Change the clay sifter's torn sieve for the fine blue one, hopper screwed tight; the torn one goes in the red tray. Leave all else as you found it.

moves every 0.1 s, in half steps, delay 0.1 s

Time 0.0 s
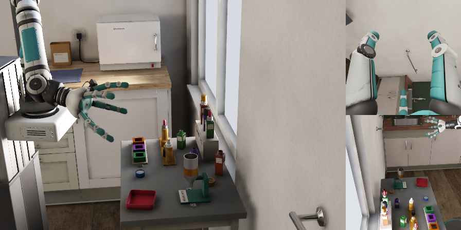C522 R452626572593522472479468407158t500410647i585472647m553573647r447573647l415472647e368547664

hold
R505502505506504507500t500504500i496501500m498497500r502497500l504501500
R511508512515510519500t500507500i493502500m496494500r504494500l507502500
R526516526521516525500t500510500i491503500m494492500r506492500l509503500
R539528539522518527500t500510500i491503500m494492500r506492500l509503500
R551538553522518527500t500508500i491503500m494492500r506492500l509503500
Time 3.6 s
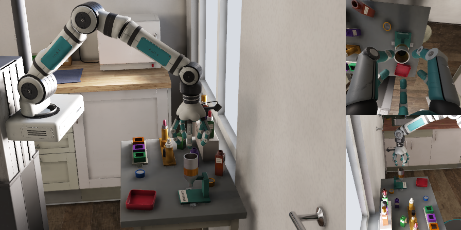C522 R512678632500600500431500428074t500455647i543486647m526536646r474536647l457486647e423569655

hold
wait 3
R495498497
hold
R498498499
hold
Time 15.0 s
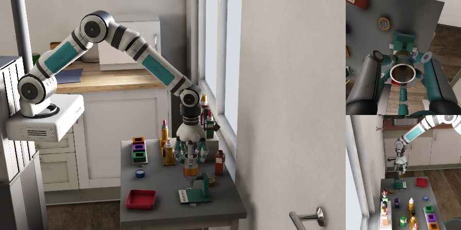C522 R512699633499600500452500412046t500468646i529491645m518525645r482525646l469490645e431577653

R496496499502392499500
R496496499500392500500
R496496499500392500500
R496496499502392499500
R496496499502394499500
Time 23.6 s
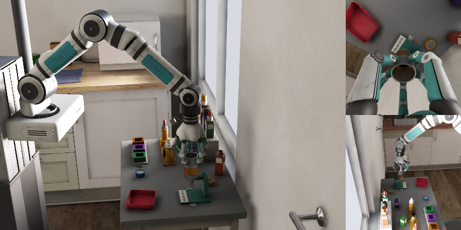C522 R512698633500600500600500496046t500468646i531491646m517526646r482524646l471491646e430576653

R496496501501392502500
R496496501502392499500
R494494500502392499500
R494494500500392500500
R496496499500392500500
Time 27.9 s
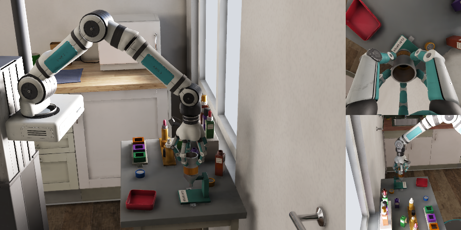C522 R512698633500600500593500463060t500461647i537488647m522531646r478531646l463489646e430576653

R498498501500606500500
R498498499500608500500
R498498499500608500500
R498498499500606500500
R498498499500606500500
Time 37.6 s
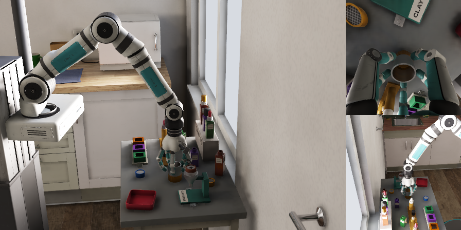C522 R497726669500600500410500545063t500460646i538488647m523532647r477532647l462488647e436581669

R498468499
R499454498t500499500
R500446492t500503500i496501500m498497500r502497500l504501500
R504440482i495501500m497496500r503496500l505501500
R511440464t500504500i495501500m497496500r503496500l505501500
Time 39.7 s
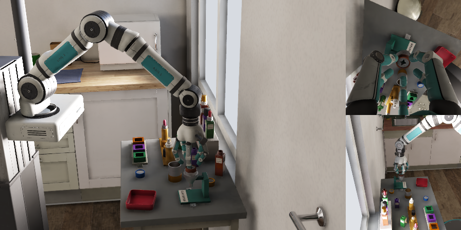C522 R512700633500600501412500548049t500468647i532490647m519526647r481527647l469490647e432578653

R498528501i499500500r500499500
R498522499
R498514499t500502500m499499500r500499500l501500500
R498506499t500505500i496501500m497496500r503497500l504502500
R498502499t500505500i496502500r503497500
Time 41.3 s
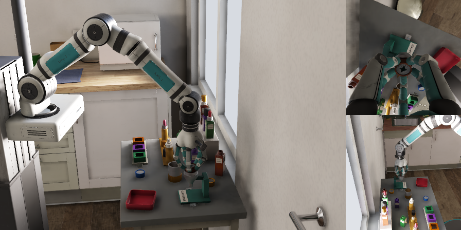C522 R511704634501600500412501548034t500475647i524492646m515520646r485521646l476492646e431577653

R444494492492506471500m490488493
R423512489491508467500t500512495i487505494r509487493l514505494
R408528487492508469500m490487493
R403538486491508475500i486504493m490487492r510487492l514505493
R403544484494506485500i486504493l515505493
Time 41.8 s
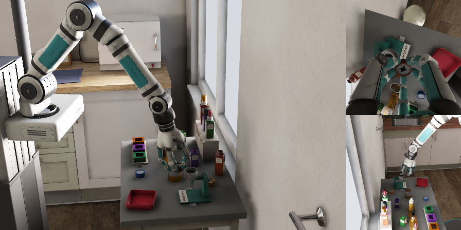C522 R494706631527596492420527553034t500476647i524493646m515521647r484521646l476492646e417565653

R407546485497506497500t500512494m489486492r511486492
R411548484503508510500t500513494
R416548487508508521500i485505492m489486491l516505492
R430544487510508529500m488485491r511485491
R447536489512506532500t500514494i484505492
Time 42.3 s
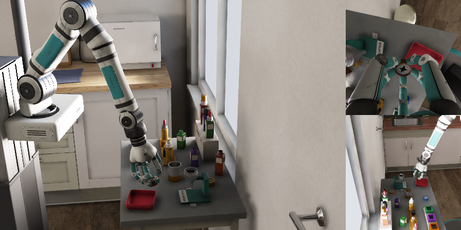C522 R471719628521597492422522559034t500476647i523493646m515520646r485521646l476492646e418567648

R467528492512506530500r512485491
R482518496511504526500l517506492
R493508498506502515500
hold
hold
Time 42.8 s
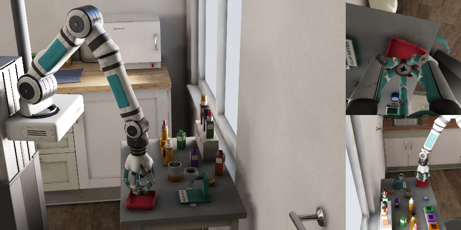C522 R464725626500600500422500562034t500476647i523493646m515521646r485521646l476493646e422571645

R498498501500500500500
hold
R502506499
R504516501
R504526501
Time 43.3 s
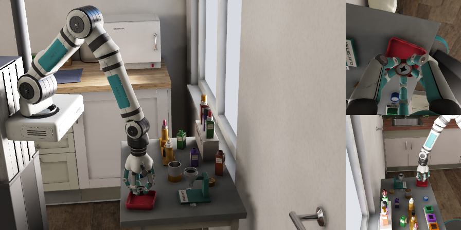C522 R465726626500600500422500562034t500476647i523493646m515521646r485521646l476493646e424573644

R502532499
R498530499
R498522499
R500514500
R498508501t500510495i488504494m490489493r509488493l513504493
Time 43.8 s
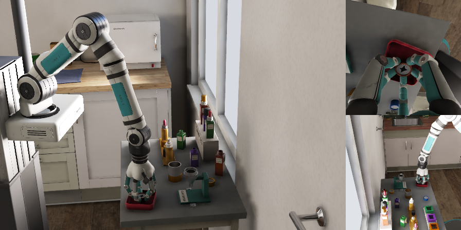C522 R465733626500600500422500562034t500476647i523493646m515521646r485521646l476493646e428578642

Rt500504498i496502498m496496498r503496498l505502498
R498496499t500499500i501500500m501500500r500501500l499500500
hold
Rt500499500m500501500r500501500
Ri500499500m500501500l499500500
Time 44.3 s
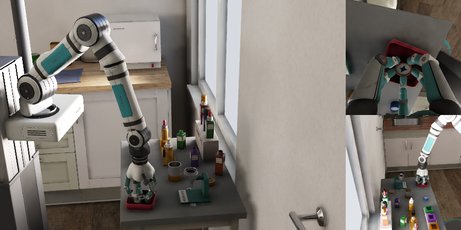C522 R465734626500600500422500562038t500474647i525492646m516522647r484523647l474492647e428578642

Rt500497500i502499500m501502500r498502500l497499500
Rt500494500i506498500m503504500r496504500l495498500
Ri505498500r497503500l496498500
Rt500497500i503499500m501502500l498499500
hold
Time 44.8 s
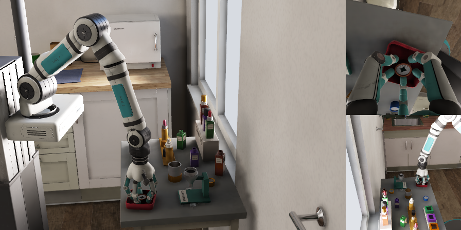C522 R465734626500600500422500562048t500468647i530490646m519526647r481526647l470490647e428578642

R498494501
R498484501r501499500
R497474505499500498500t500498500i503499501m502502500r499501500l498499500
R497468511498500492500
R495468530497500488500i502499500l498499500
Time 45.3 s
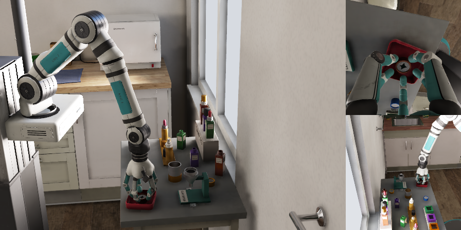C522 R465729627502600499422502562051t500466647i532490647m520527647r480527647l468490647e425574644

R490474556496500486500
R488482580496500485500
R487486594498500484500
R489488600501500489500
R487490601503500495500
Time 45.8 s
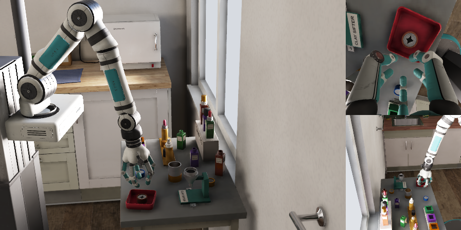C522 R463724648515599497423514562052t500466647i533489647m520528647r480527647l467489647e421567657

R489492600504500501500
R488496598506500507500
R490500589505500511500
R493504574504500515500
R494508555502500516500
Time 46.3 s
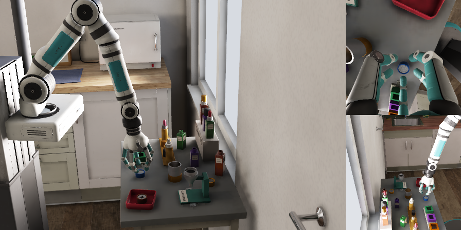C522 R461724673508600500422506563052t500466647i533489647m520528647r480527647l467489647e421566671

R496510532502500514500
R497506513501500510500
R499502502
R498500501501500502500
hold
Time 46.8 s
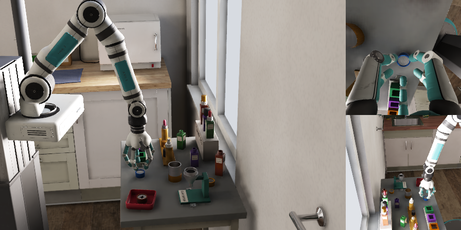C522 R460726678500600500422500563052t500466647i533489647m520528647r480527647l467489647e424568674

R499498498
R499502496t500502500i497501500m498498500r502498500l503501500
R497514495t500505498i495502498m496495498r504495498l505502498
R497526495t500502500i499500500m499498500r501499500l501500500
R497534495i500500501l500500501
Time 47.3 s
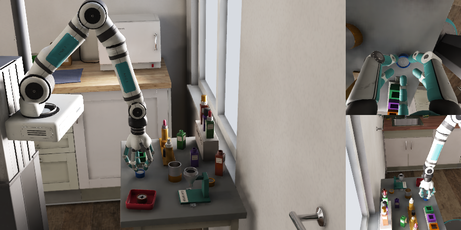C522 R460729677500600500422500563045t500469646i529490646m518525646r482525646l471490646e426570674

R497532497i501500501r499501501l499500501
R498522499
R499512498t500504500i497501500m497497500r502497500l503501500
R498506499t500506500i495502500m496495500r503495500l505502500
Rt500506500i495502500r504495500l505502500
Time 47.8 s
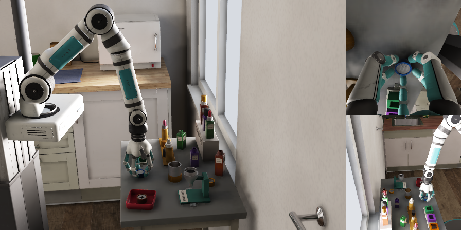C522 R460735677500600500422500563041t500472647i528491647m517523647r483523647l472491647e431575674

Rt500506500i495502500m496495500r504495500l506502500
Rt500501500i495502500m496495500r501499500l506502500
Rt500501499i494502500m499499499l501500499
Rt500507497i494502497m495493496r505492496l507502496
Rt500513494i488504493m491487492r510486492l515504492
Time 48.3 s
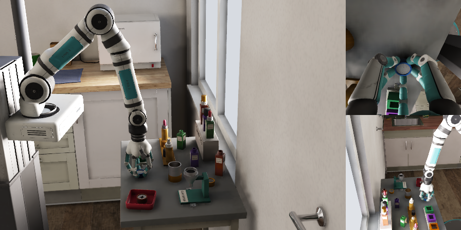C522 R460735677500600500422500563036t500474647i524493648m515521647r484522647l474492647e431575674

Rt500516493i482505490m488483489r514482489l520506490
hold
R499496498i483505491r512483490
R499486498
R499474498l518507491
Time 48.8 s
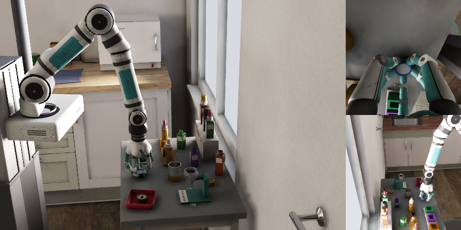C522 R460734677500600500422500563034t500476647i523493646m515520647r485521647l476492646e430574674

R507464488500500492500
R521456476502498483500
R539448461500498477500
R558442446499498473500
R568444437497498472500
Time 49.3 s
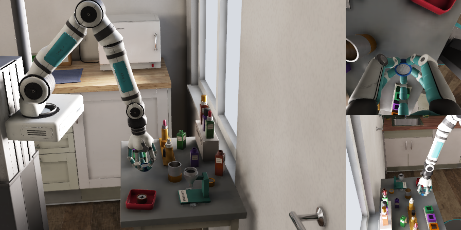C522 R469722669515599500422512562034t500476647i523493646m515520647r485521647l476492646e421566669

R572446434495498474500
R574450435495498481500
R575452433495498487500
R575454431495498497500
R577456430495498505500i483506491m487485490r511482490
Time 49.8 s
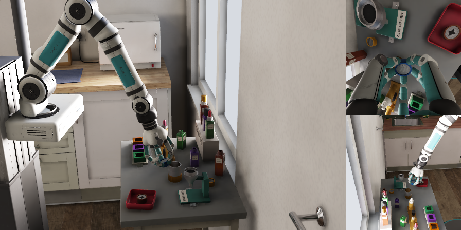C522 R490709652529596496424525559034t500476647i523493646m515520647r485521647l476492646e417563662

R579460430498498515500
R577464432499498521500
R569472439502496524500
R557484450505496528500
R539498467505498526500
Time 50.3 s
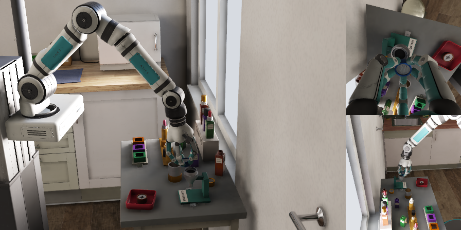C522 R509701635510600498418509557034t500476647i523493646m514520647r485521647l476492647e427573654

R520506482503500520500
R506506492503500512500
hold
hold
hold
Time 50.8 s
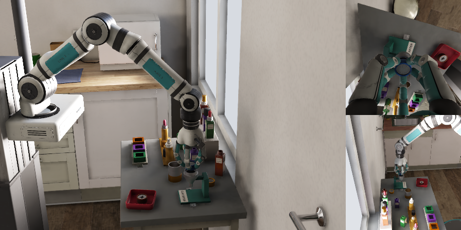C522 R512702633500600500418499557034t500476647i523493646m514520647r485521647l476492647e432579652

hold
R498500501
R499502502
R498506501
R498508501
R498510499
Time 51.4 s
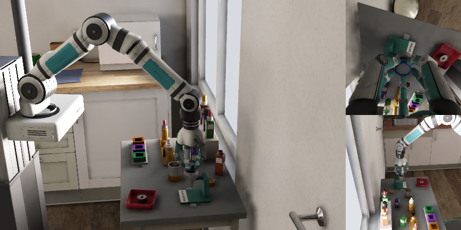C522 R512703633500600500418500557034t500476647i523493646m514520647r485521647l476492647e433579652

R498510499
R498510499
R498510499
R498508499
R498508499
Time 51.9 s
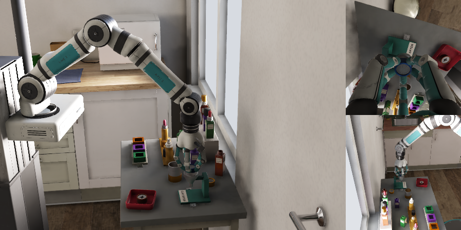C522 R512707633500600500418500557034t500476647i523493646m514520647r484521647l476492647e434581652

R498512501i483504491l518508490
R498498499
hold
hold
hold
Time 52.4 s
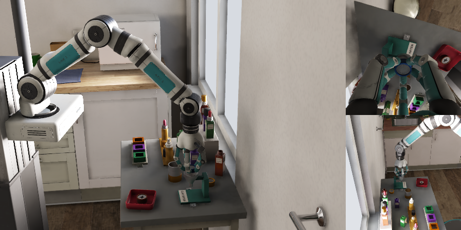C522 R512707633500600500418500557034t500476647i523493646m514521647r484521647l475493647e434581652

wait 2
R498498501t500511495i488503494m491488493r510486492l514506493
R498496501t500504498i496501498m497496498r503495498l505502498
Rt500499500i501500500m500501500r499500500l499500500
Rr499500500
Rt500499500m500501500r499500500l499500500
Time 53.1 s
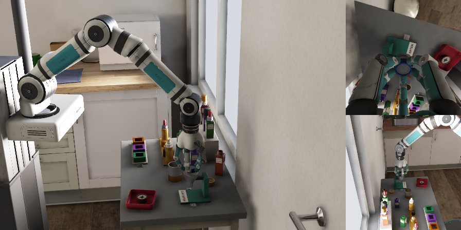C522 R512706633500600500418500557037t500474647i525493646m515522647r483522648l474492647e434581652

Ri500500499r500500499
Rt500497499i502499499m502502499r499502499l498499499
Rt500493499i507497500m504505499r497505499l494498499
Rt500491500i510496501m506507500r495507500l491497500
Rt500490500i511496501m506508500r494508500l490496500
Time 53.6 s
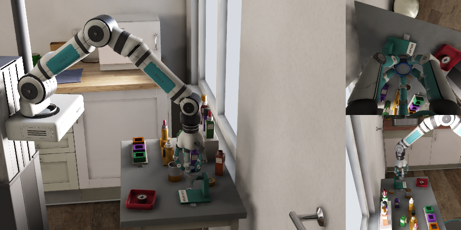C522 R512706633500600500418500557046t500469646i529491646m518525646r481526647l470491646e434581652

Rt500491500i510497501m506508500r495507500l491497500
Ri506498500m504505500l495498500
hold
R498488499
R498476499
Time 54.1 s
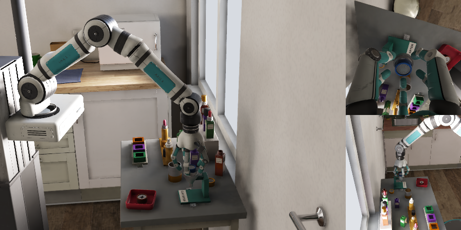C522 R512706633500600500418500557067t500458647i540487647m524534647r475533647l460487647e434580652

R495468505500504500500
R489466515500510500500
R482474540500514500500
R470486566500514500500
R463502586500514500500
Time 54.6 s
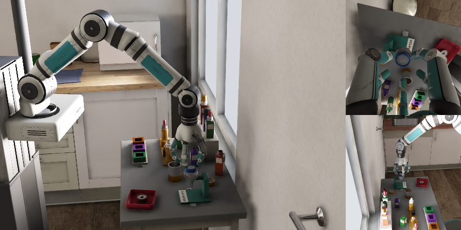C522 R509699639500600500422500563067t500458647i540487646m524534647r475534647l460487647e429574657

R458516594500514500500
R458530594500514500500
R461540589500516500500
R467548571500516500500
R476550550502514499500
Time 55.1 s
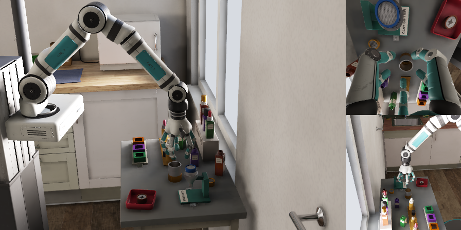C522 R499707664500600499432500573067t500458647i540487646m524534647r475534647l460487647e428572667

R485542529502512499500
R492528510500510500500
R497514503500506500500
hold
R498498499
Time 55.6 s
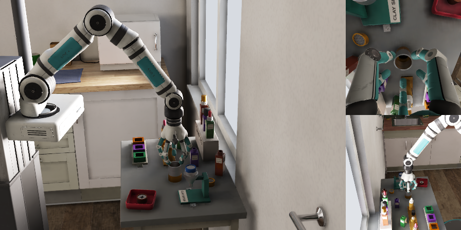C522 R497715669500600499439500579067t500458647i540487646m524534647r475534647l460487647e431575669

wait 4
R499498496
hold
hold
hold
R498508499t500502500i498501500m499498500r502498500l502501500
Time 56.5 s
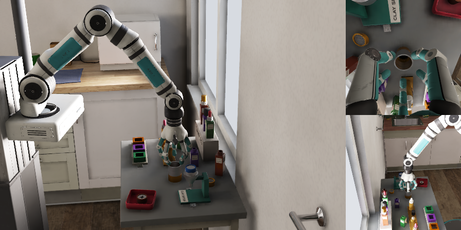C522 R497715669500600500439500579067t500458647i540487646m524534647r475534647l460487647e431575669

R498518499t500503499i496501499m498497499r503496499l504501499
R497532497t500510497i487504496m492489496r509488496l513504496
R497540497t500502500i498500500m499499500r501499500l501500500
R498538499t500504499i494502498m496494498r504494498l506502498
R498530499t500496502i505499502m503504502r496505502l495498502
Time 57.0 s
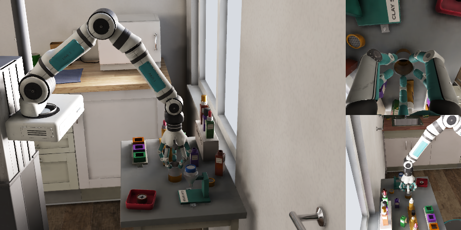C522 R497723669500600500439500579053t500464645i533489645m520528645r480527645l467489645e435580669

R498520499t500497501r497504501
R498510499t500499501i504499502m502503502r498503501l496499502
R498504499t500504501i501499501
R498502499t500504500r500501500
Rt500505500
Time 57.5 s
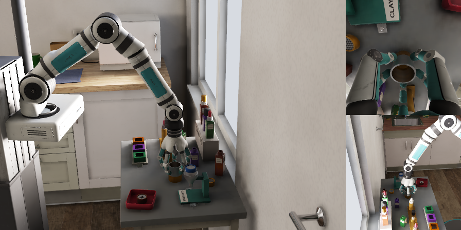C522 R497727669500600500439500579057t500465647i536488647m522531647r478530646l463488647e437582669

Rt500506500
hold
Rt500505500
Rt500506500
Rt500504498i495502498m497495498r502496499l506502498
